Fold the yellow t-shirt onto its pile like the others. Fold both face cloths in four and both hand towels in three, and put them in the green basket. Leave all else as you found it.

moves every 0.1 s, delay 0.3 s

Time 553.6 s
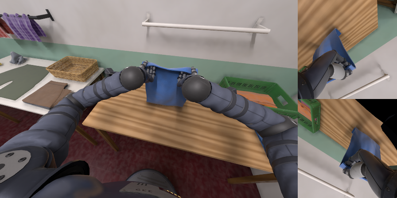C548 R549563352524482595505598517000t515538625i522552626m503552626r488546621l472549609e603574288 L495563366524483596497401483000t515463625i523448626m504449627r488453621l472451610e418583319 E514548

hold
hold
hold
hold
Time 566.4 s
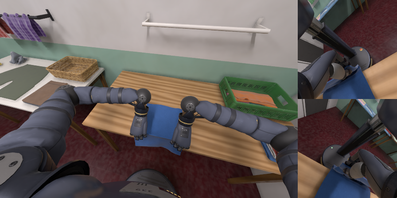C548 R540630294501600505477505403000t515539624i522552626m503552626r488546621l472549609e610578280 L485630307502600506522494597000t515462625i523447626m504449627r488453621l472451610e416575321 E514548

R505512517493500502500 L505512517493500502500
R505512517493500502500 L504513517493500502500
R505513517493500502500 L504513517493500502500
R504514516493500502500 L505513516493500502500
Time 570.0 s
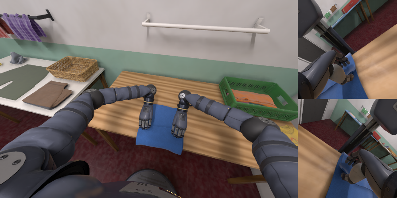C548 R546645317496599484477483404035t515522624i521572625m504572625r488573621l472575609e594580290 L491644331496599484520517596035t515478625i521428626m504428625r488428622l472425609e438581325 E514548

R502492516503513499500t500499500i500502500m500501500r500501500l500502500 L504493515503486500500t500502500i500499500m500499500l500498500
R502492515503516499500t500499500i500501500r500501500l500501500e506493500 L504492513503485500500
R503492514502516499500t500498500i500501500m500501500r500501500l500501500 L503491512503485500500i500498500m500499500r500499500
R503492512502515499500m500501500r500501500 L503492511503484500500i500499500
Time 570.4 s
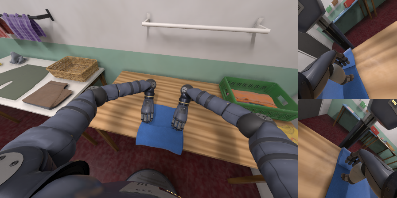C548 R548642326496599488465488407038t515521624i521573625m504573625r488574621l472576609e593579292 L493642339499599487509513599037t515479625i521427626m504427625r488426622l472424609e439579326 E514548

R502493512502515499500i500501500m500502500r500501500l500501500 L503493510502484500500t500501500i500499500m500499500r500499500l500499500
R502494512502516499500m500501500r500501500 L503494511502485500500m500499500e493495501
R502496513502516499500t500499500i500501500m500501500r500501500l500501500 L503496512502485500500t500501500i500499500m500499500r500499500l500499500
R502497513501515499500r500501500l500501500 L504497511501484500500
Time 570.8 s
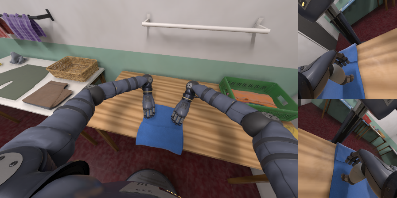C548 R549638332495600493444491418040t515519624i521574625m504574625r488575622l472577609e596576291 L494639345501600491484509598040t515481625i521425626m504426625r488425622l472423609e436578326 E514548

R501497512500516500500t500499500i500501500m500501500r500501500l500501500 L503498511500484500500t500501500i500499500m500499500r500499500l500499500
R500497512500516500500 L503498511500484500500
R500498512501515500500t500499500i500501500r500501500l500501500 L503498510501485500500t501501500i500499500m500499500r500499500l500499500
R500499511501515500500e506497497 L503498510501485500500
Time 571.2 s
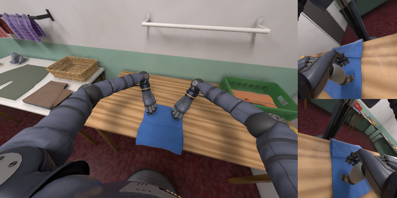C548 R549637338495600495425493434042t515518624i521575625m504576625r487576622l472578609e598576290 L496637350502600493461507592042t514482625i521425626m504425625r487424622l472422609e433577325 E514548

R501499511500516499500t500499500i500501500m500501500r500501500l500501500 L503498511501484500500t500501500i500499500m500499500r500499500l500499500
R501498512500516499500 L504498511500484500500
R500498512501515500500t500499500i500501500m500501500r500501500l500501500 L504499510500485500500t500502500i500499500m500499500r500499500l500499500
R500499512501515500500 L503499511501485500500e492498499
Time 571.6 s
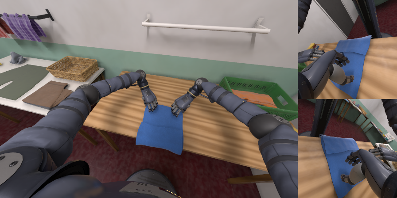C548 R550636344495600497412494454044t515517624i521576625m504576625r487577621l472579609e600576289 L497636355503600495440506580044t515482625i521424626m504424625r487423622l472421609e430577325 E514548

R501500512501516500500 L503499511501484500500e492497500
R501501512500516500500 L504500511500484500500
R501502513500516500500 L504502511500484500500
R501504514501515499500 L504505512501484500500
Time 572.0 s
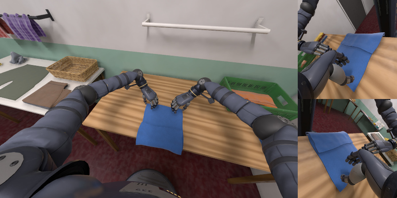C548 R550635349495600499403495476046t515517624i521577625m504577625r487578621l472580609e602576287 L499635360504600496423505563046t515484625i521423626m504423626r487422622l472420609e427577324 E514548

R501506513500515499500 L504507512501485500500
R501508513500516500500 L504508511500485500500
R501510513501515500500 L504509511500485500500
R502508510501511500500 L503508509501488500500
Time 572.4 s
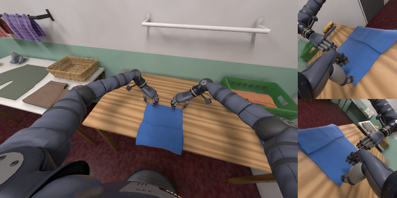C548 R550637355496600500400496500046t515517624i521577625m504577625r487578621l472580609e603577286 L501637365504600497410505543046t515484625i521423626m504423626r487422622l472420609e426578323 E514548

R501505507500508500500 L502506506501492500500
hold
hold
R500500500
